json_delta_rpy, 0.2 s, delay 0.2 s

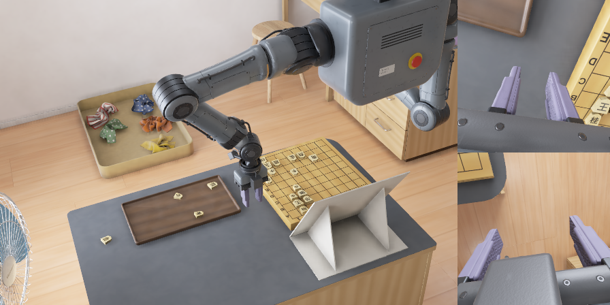R 376 -168 194, 25 21 -95, 97 -3 25, 94. L 113 357 76, 0 0 -100, 0 -100 0, 36. Base. Camera -1150 994 1305, 74 -33 -59, -45 -89 -7

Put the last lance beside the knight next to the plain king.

{"left": {"position": {"x": 25.8, "y": 42.1, "z": -2.9}, "rotation": {"roll": -0.1, "pitch": 0.0, "yaw": -0.8}}}
